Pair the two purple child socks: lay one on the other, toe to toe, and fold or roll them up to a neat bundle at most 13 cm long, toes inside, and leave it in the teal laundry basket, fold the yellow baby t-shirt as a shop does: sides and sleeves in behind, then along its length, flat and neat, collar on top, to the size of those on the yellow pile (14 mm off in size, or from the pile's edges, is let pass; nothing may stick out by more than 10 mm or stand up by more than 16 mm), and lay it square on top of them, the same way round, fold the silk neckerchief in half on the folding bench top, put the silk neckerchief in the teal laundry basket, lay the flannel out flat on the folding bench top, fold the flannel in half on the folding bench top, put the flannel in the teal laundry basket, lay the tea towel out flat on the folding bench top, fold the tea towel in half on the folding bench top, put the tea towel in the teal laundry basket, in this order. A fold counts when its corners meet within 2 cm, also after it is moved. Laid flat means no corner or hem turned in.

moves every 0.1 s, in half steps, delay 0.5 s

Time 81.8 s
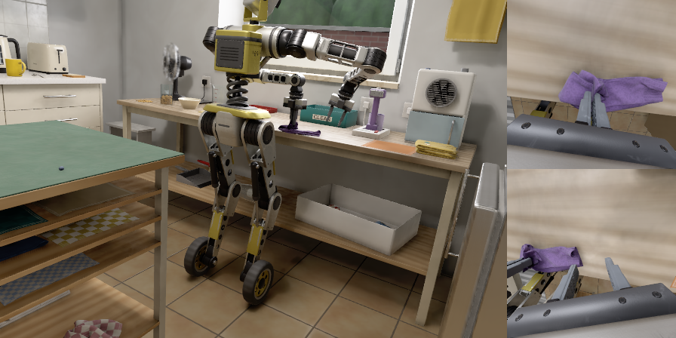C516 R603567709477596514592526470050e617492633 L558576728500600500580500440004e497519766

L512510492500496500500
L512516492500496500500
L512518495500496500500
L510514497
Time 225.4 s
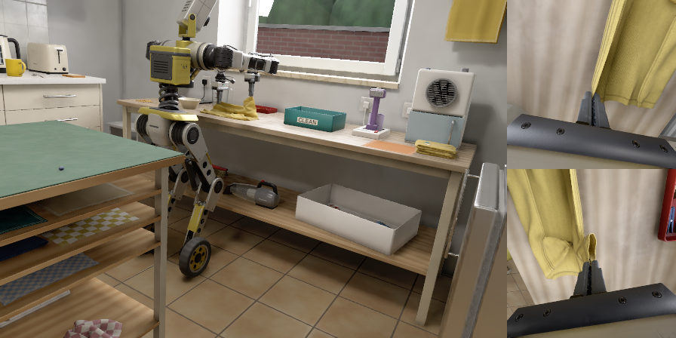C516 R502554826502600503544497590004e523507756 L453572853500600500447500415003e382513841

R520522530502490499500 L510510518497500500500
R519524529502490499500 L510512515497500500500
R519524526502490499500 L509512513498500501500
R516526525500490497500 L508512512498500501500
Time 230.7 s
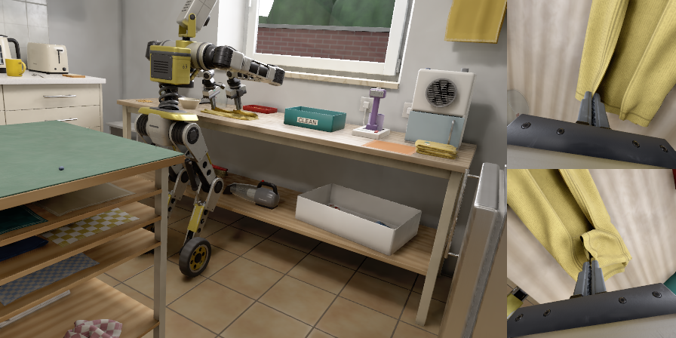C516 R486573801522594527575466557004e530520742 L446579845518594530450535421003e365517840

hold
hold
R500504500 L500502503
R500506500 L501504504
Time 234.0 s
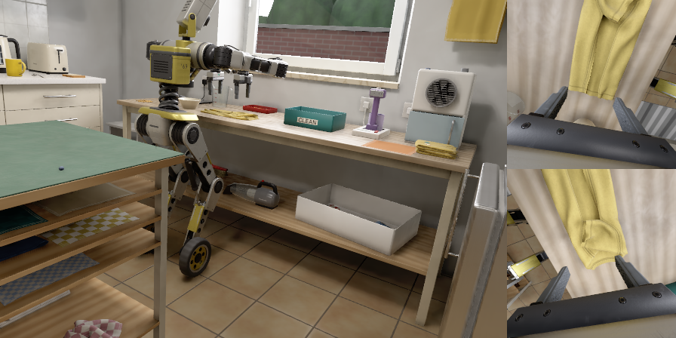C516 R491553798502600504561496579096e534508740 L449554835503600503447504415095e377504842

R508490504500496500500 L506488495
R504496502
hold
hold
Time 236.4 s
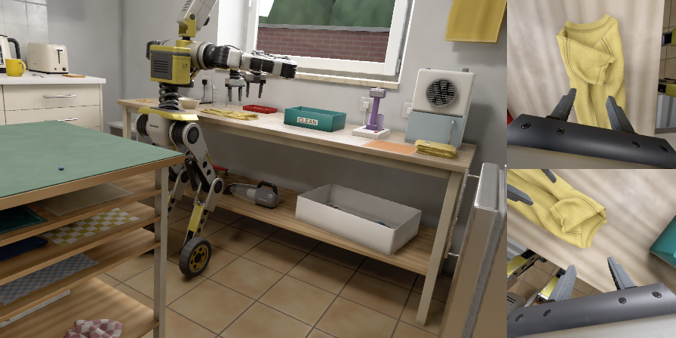C516 R506551779497598518599500515050e541508706 L481564816507600500417506445051e407509834

R509506479504526507497 L503536497
R509506482502520506500 L502536499503502500500
R505504488503514503500 L499536498501502502500
R504504492501508502500 L500532497501502502500
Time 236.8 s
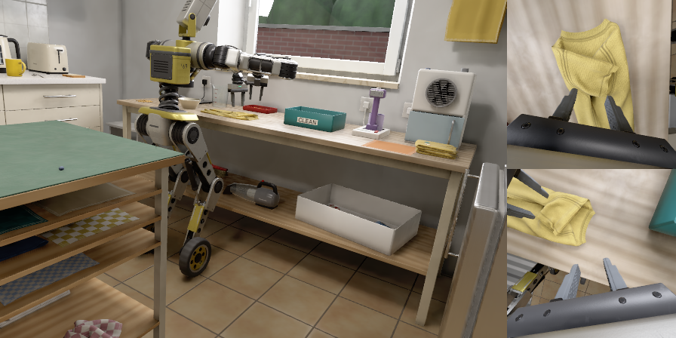C516 R509553772497597523599506490038e540508694 L485571814508600500414507450051e410513832

R502502496501504502500 L502526499501502502497
L500518497500502500496
L500508500
L498504501500500500503
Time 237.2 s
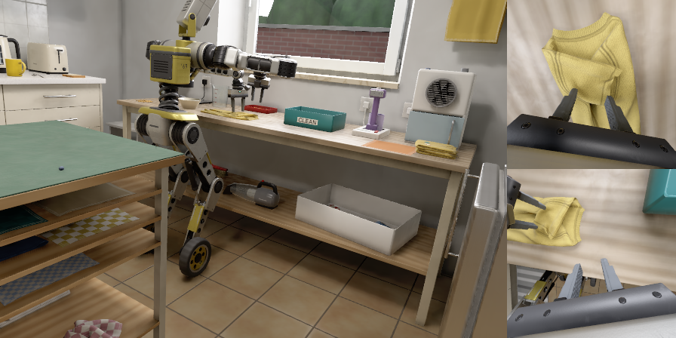C516 R510555768497596527596511474035e539507687 L485579813507600501412507452051e411517830

L500500500500502500500
L501490502503510500500
L501480502503516500495e501480504
L504472502503522500500
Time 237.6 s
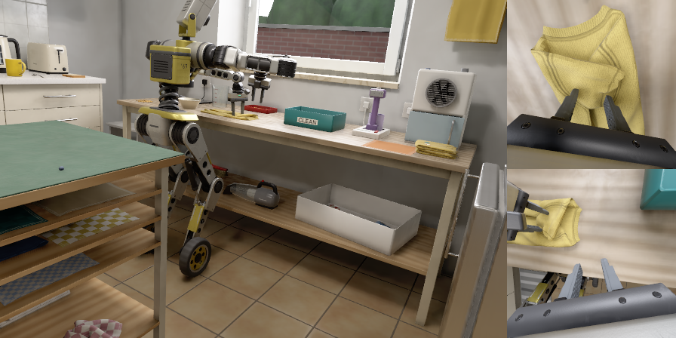C516 R510555768496596527595511473035e538507686 L485582813507600501412507454047e411519829

L505470503504528499500
L505474503504530499500
L505484503504530499500
L512492505504532499500
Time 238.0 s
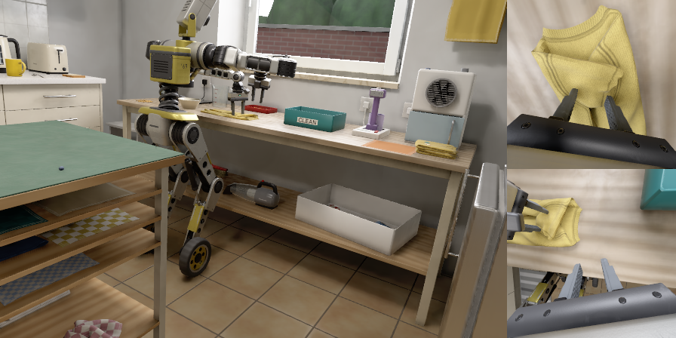C516 R510555768496596527596511473035e538507686 L485580813507600502409507459045e412517830

L518496506506534500497
L521496506506534500500
L524498506506536500500
L528498508507538502500
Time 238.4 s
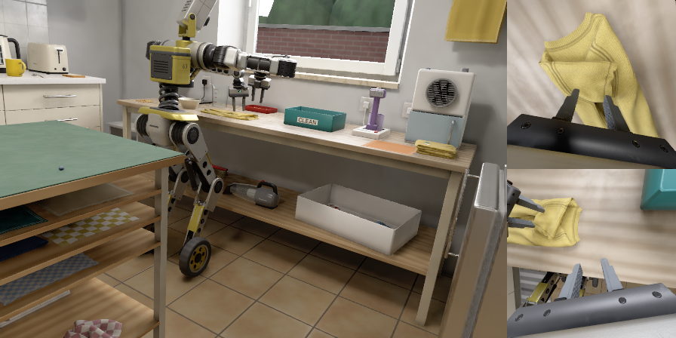C516 R510555768496596527596511473035e538507686 L486575814508600503402509480045e412513830

L529498507508538501500
L529498507508536501500
L529498507507536502497
L529498507507532502497
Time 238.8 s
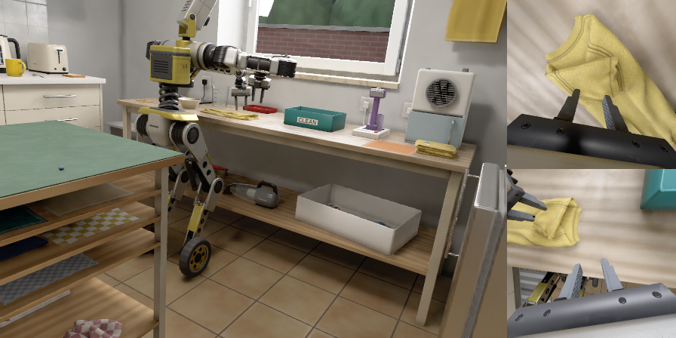C516 R510555768496596527596511473035e538507686 L491574815509599505401509506042e416512828

L525500505506528500500
L518500503506522500500
L513500502503516500500
L508504501503510500500
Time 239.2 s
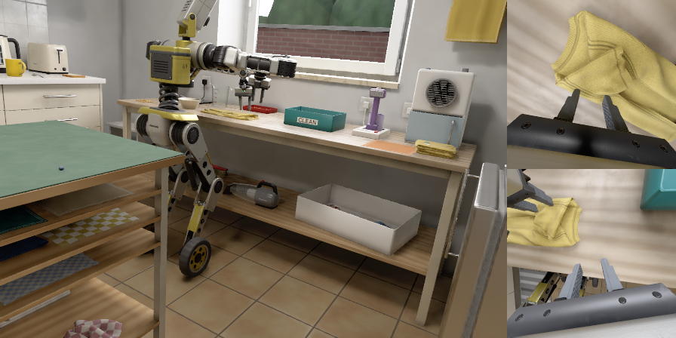C516 R510555768496596527596511473035e538507686 L497574817510599508406506534039e421512824

L504512499
R498502501500502500500 L503522500500502500500
R497504503500506500500 L503528500500502500500
R493506504500508500500 L502530499500502500500
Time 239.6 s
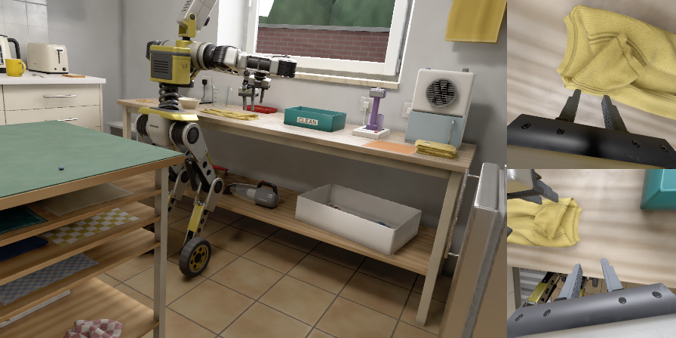C516 R510555768496596527596511473035e538507686 L501574817510599510413504550039e424511821

R491506505502512499500 L502528499500502500500e503508495
R491508508503514497500 L500520500
R489510509503516497500 L500514500
R488512510503518497500
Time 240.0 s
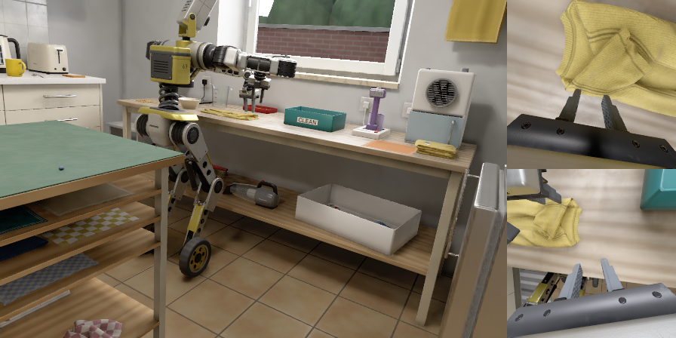C516 R510555768497596527595511471035e538507687 L502578817510599510415504552039e425513820

R486512512503520497497
R486514512503520497500 L502494499
R487514509503520497500 L503486497500500500497
R488512510503518497500e505506525 L506472498500498500500
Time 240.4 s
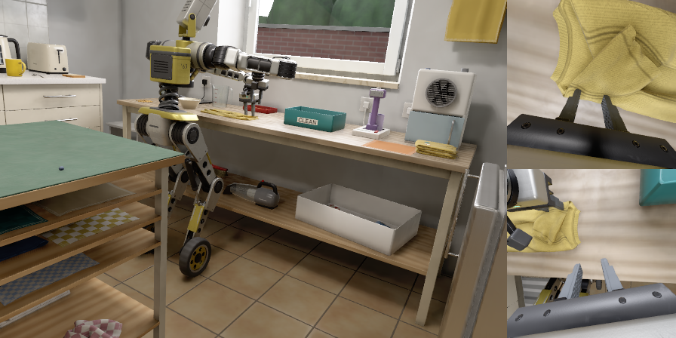C516 R508557770501596529592510462035e539508689 L502582817510599510415504553039e426515819

R489510509503516497500 L507464496
R494504505503510497500 L504476499
L502492499
hold
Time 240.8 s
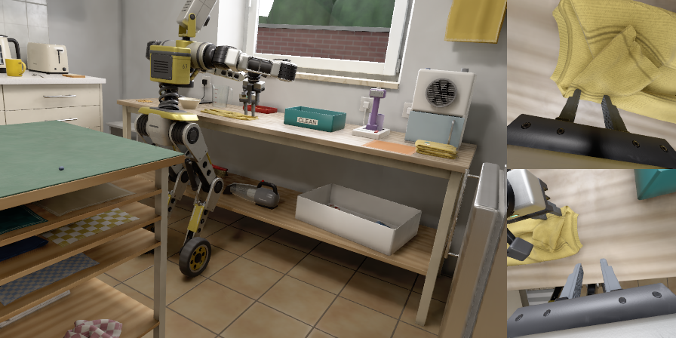C516 R505560772507595530585510448032e540511695 L503581817510599510415503553036e426515819

hold
R497504503500506500500 L503484500499498498500
R494506505503510500500 L506468498499496498497
R494506505503508500500 L506468498
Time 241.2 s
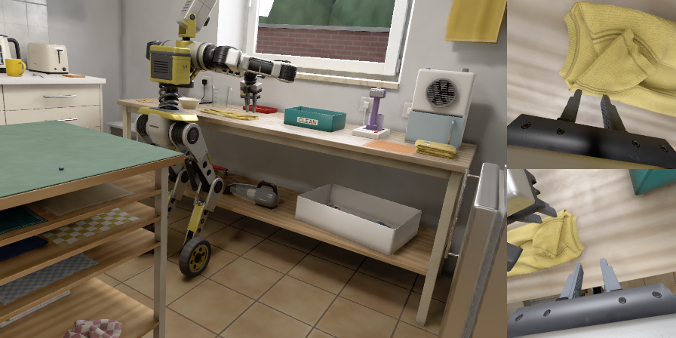C516 R504561773511594531581509442032e540512698 L504576817510599510415503552036e427512819

R497504503502506499500 L505478496
R498502501
hold
hold
hold
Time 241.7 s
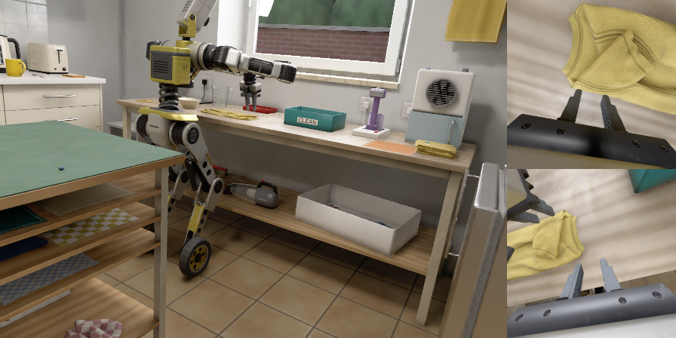C516 R503562774513594532578510439032e540513700 L504572816511599510414504551033e427510819

hold
hold
R498506507500502500500 L504502499500496500500
R493514514499504498500 L509504498501494502500
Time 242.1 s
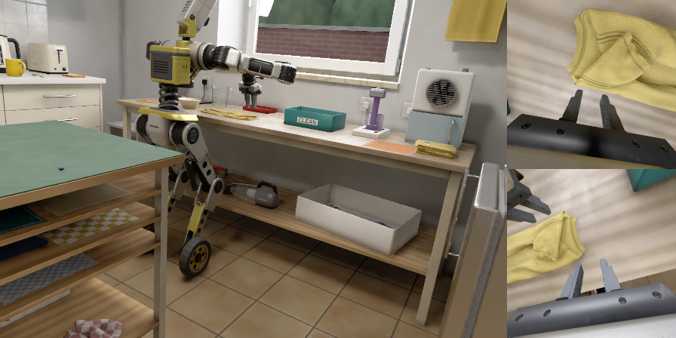C516 R502562774514594532577510437032e540514701 L505570816511599510414504551033e427509819

R491520518497504497500 L512508495501494502500
R491522521499506496500 L515510493502494499500
R490524522499508496500 L518512493502492499500
R490526522499506496500 L518514493503492500497
R491528523500506497500 L518514493503492500500
R490528522500506497500 L516514494502492499500
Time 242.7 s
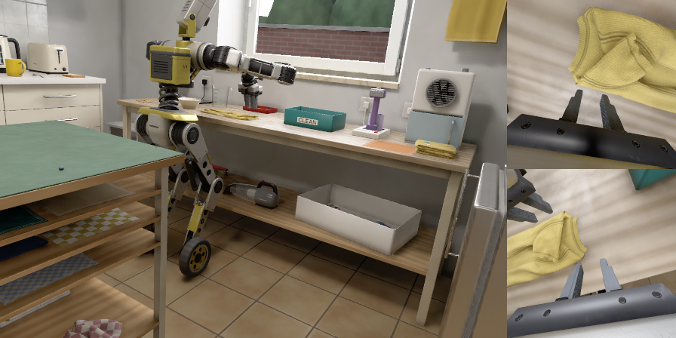C516 R501565777515594531576509436032e540516705 L506571816510599511412503548033e429510816

R490526519499506496500 L515514496502492499500
R491524518499506496500 L513514497502494499500
R495524512 L510514497502496499500
R496522508 L507514496
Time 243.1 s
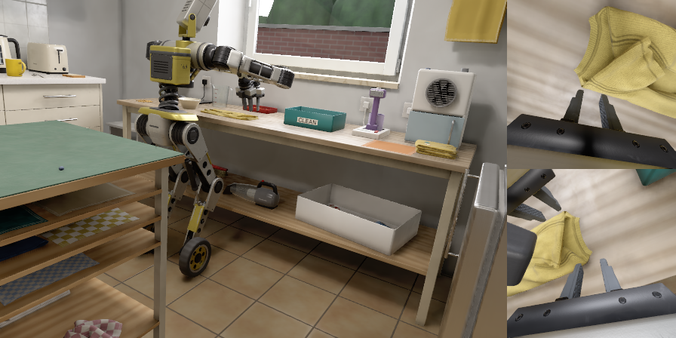C516 R499570782520594529573506432032e539521714 L510574814509599513410503543030e433511811

R498516504 L503514497
R500514500 L500514500
R500516500 L500514500
R500516500 L500514500
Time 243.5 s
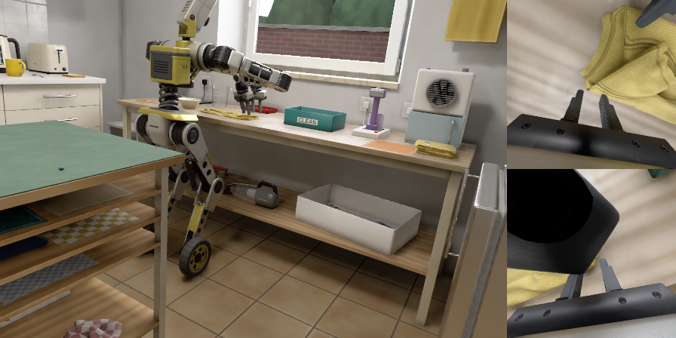C516 R498576785523593528570504429032e537525720 L513577813509599514408503539030e436513807

R500514500 L500514500
R500514500 L500514500501498502500
R500512500 L500514500
R500510500 L500512500500500500500
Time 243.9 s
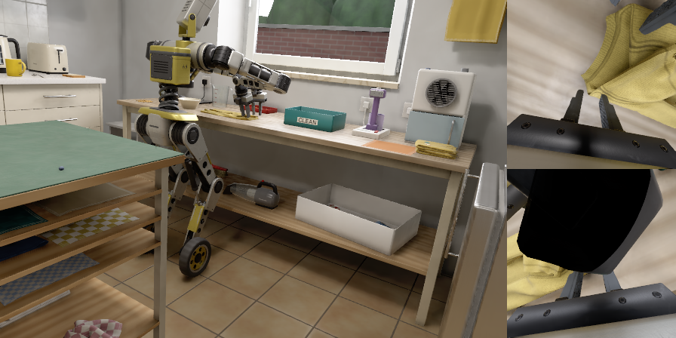C516 R497580786523593528570504429032e536526720 L513580813510599514408503538030e436515806

R500506500 L500508500
R500506500 L500510500
hold
hold
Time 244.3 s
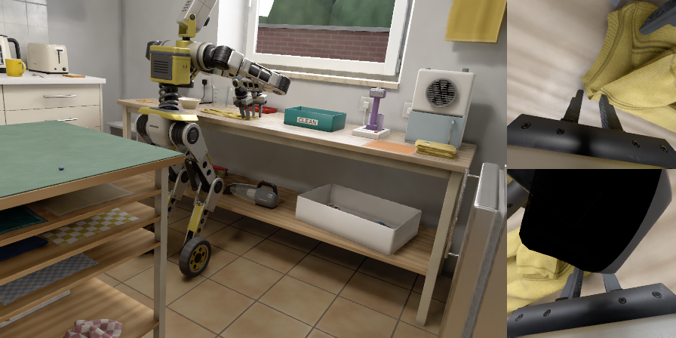C516 R497582786523593528570504429032e536528720 L513583813509598515407503538030e437516804

R498504501498502501494 L498508501500500500496
R497504503498500501489 L497508503499500498491
R497504503499500498500 L494508502499500498500
R497504503499500498494 L496508501499500498494
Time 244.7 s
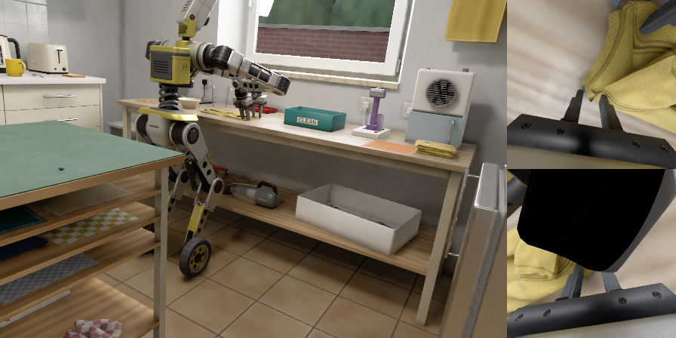C516 R497583786523593528570504429032e536528719 L513583813509598515408503538030e437516804

R495504504e499496511 L494508502
R498504504498500501496 L495508504500500500496
R497504505 L495508504
R497504503500500500497 L494508502500500500497
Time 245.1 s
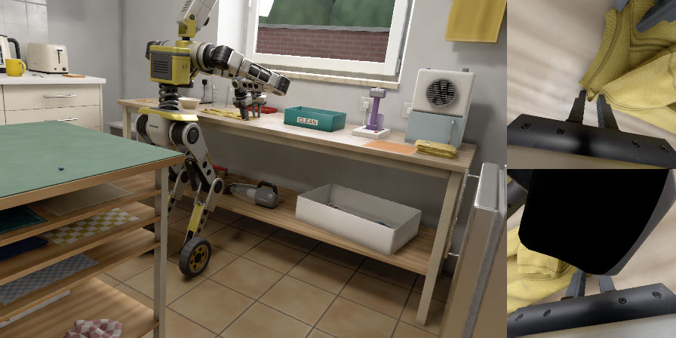C516 R497583786523593528570504429016e535528720 L512583813509598515408503538015e436516805

R495504504 L493508504
R495504504499500498497 L493508504498500501497
R495504504
R498504504498500501506 L495508504
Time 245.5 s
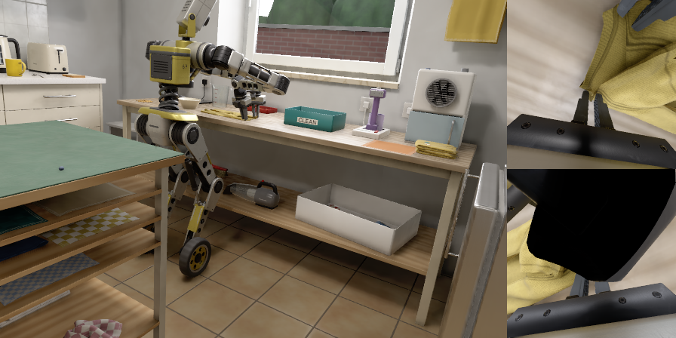C516 R496583787523593528570504429011e535528722 L512583813509598515408503538011e436516806

Le495496507
hold
L497506503500498500509
L497506503500498500490
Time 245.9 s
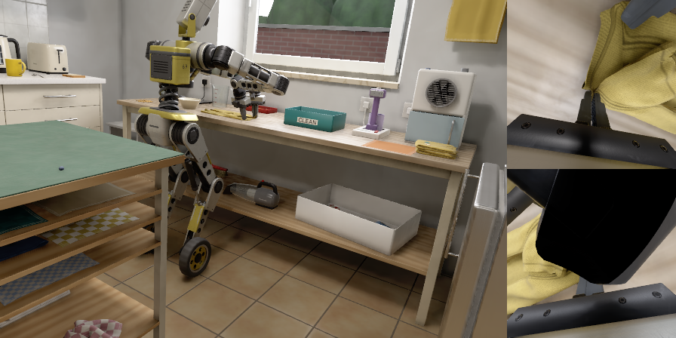C516 R495583788524593528570504429000e535528723 L511583814509599515408503538004e435517808

hold
R500504500
hold
hold
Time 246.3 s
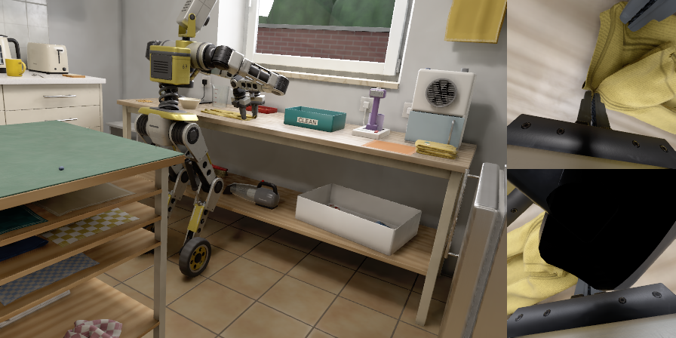C516 R495583788523593528570504429002e535528724 L510583814509598515408503538004e434516808

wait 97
R497498503 L495500504498502501500
R494490505498498501500 L492492506
R491480508497496503500 L491482508498502501500
R488472508495496504500 L490472506497504503500
R485468507497496505495 L487466506497504503500
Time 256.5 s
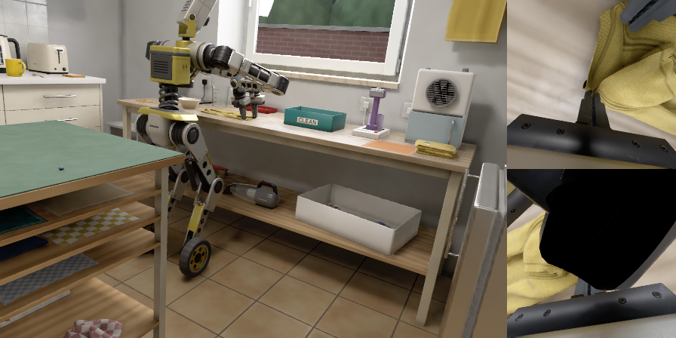C516 R495583788523593528570504429002e535528724 L510583814509598515407503538003e434516809

R487466509497496505500 L485466510497504503500
R487466509497496505500 L487466509497504503500
R487468509495496504500 L488468508495504504500e490474513
R488470508497496503500 L488470508497504503500e493474514
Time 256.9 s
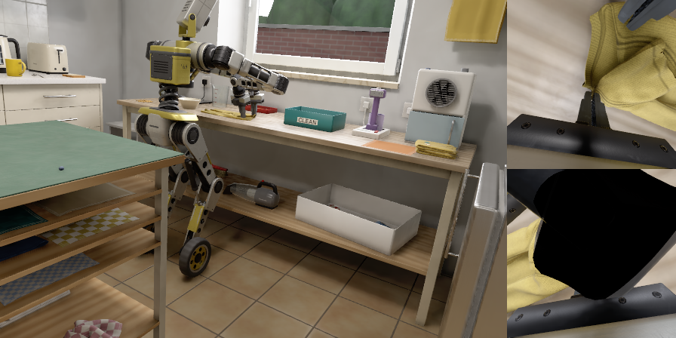C516 R493579790521594526571504430002e535527726 L508579815508599513408502540003e433514812

R490474506497496503500 L490474506497504503500e491488511
R493482504 L493480504e494496508
R495488504498498501500 L495490504e498494504
L497496503
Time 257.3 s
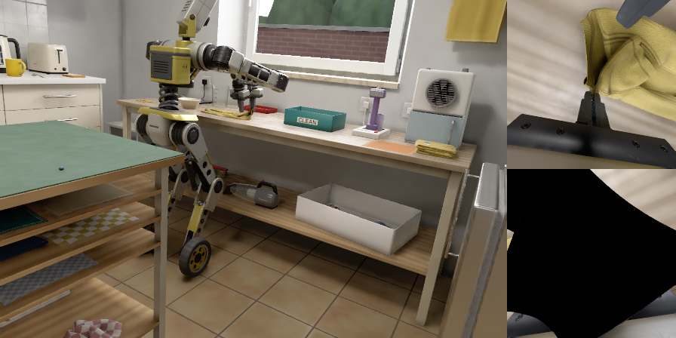C516 R490572791517596524573505432000e534524730 L505572817507599510409502542003e430510815

hold
L500500500
hold
hold
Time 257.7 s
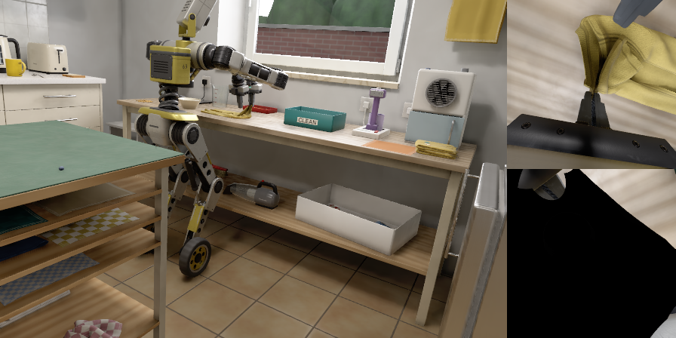C516 R488567792515596523575505434000e534523732 L504568818506599509410501544003e429508817

hold
R503504497500502500510 L503506497
R508506494498502501511 L507514496502498499500
R512508490498502501500 L510522494
R517510489498504501509 L510528494503498497500
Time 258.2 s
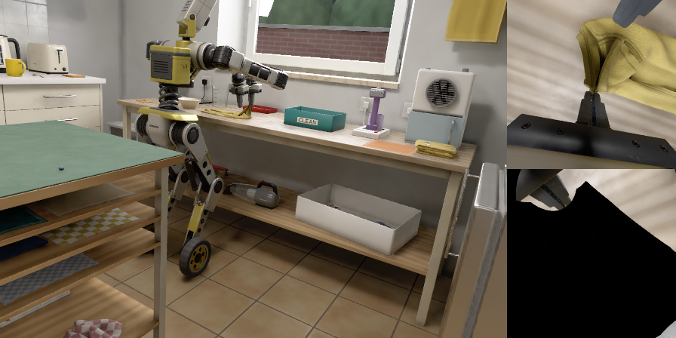C516 R488567792515596523575505434000e534523732 L504567818506599509410501544003e429507818

R518514487497504500500 L512532492503496497500
R520514486496504501508 L513532491503496497500
R520514486496504501500 L513532491505496496500
R520512486497504500506 L513530491505496496500
R517512489497504500500 L510528494503496497500
